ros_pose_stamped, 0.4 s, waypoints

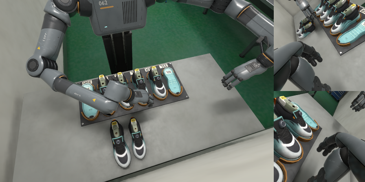R 474 -2 139, 4 0 -100, 0 100 0, 67, tips 17 5 124, 27 88 125, 6 89 125, -16 89 121. L 528 454 236, -1 13 -99, -6 99 13, 59, tips 17 -8 124, 27 -84 125, 6 -84 125, -16 -85 121. Base. Camera 755 -109 796, -47 15 -87, 29 96 1
right_pose: {position: {x: 0.4738, y: -0.0017, z: 0.1392}, orientation: {x: 0.002, y: 1.000, z: 0.002, w: 0.018}}
right_gripper: {position: 0.0674}
right_thumb: {thumb_x: 0.0167, thumb_y: 0.0047, thumb_z: 0.1238}
right_index: {index_x: 0.0274, index_y: 0.0884, index_z: 0.1250}
right_middle: {middle_x: 0.0056, middle_y: 0.0888, middle_z: 0.1246}
right_ring: {ring_x: -0.0164, ring_y: 0.0891, ring_z: 0.1214}
left_pose: {position: {x: 0.5279, y: 0.4540, z: 0.2357}, orientation: {x: 0.032, y: -0.997, z: -0.066, w: 0.002}}
left_gripper: {position: 0.0593}
left_thumb: {thumb_x: 0.0168, thumb_y: -0.0085, thumb_z: 0.1239}
left_index: {index_x: 0.0270, index_y: -0.0842, index_z: 0.1249}
left_middle: {middle_x: 0.0056, middle_y: -0.0843, middle_z: 0.1251}
left_ring: {ring_x: -0.0160, ring_y: -0.0849, ring_z: 0.1210}
base: {forward: 0.0000, left: 0.0000, turn_left: 0.000}

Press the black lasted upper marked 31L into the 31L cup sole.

right_pose: {position: {x: 0.6024, y: -0.0496, z: 0.1176}, orientation: {x: 0.010, y: 0.999, z: 0.000, w: 0.035}}
right_gripper: {position: 0.0703}
right_thumb: {thumb_x: 0.0167, thumb_y: 0.0033, thumb_z: 0.1238}
right_index: {index_x: 0.0273, index_y: 0.0904, index_z: 0.1250}
right_middle: {middle_x: 0.0056, middle_y: 0.0900, middle_z: 0.1246}
right_ring: {ring_x: -0.0164, ring_y: 0.0901, ring_z: 0.1214}
left_pose: {position: {x: 0.5281, y: 0.4543, z: 0.2353}, orientation: {x: 0.032, y: -0.997, z: -0.066, w: 0.002}}
left_thumb: {thumb_x: 0.0167, thumb_y: -0.0088, thumb_z: 0.1239}
left_index: {index_x: 0.0268, index_y: -0.0840, index_z: 0.1249}
left_middle: {middle_x: 0.0056, middle_y: -0.0841, middle_z: 0.1251}
left_ring: {ring_x: -0.0157, ring_y: -0.0854, ring_z: 0.1209}
